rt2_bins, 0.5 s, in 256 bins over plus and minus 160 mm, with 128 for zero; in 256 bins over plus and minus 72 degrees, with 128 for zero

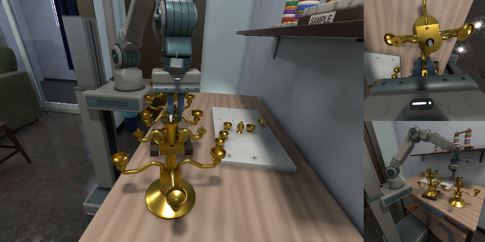R 379 -468 239, 0 1 -100, -97 -23 0, 11. Base. Camera 439 -885 439, -9 89 -45, 99 12 3

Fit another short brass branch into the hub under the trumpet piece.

0 124 126 128 128 128 128 255 128 128 128
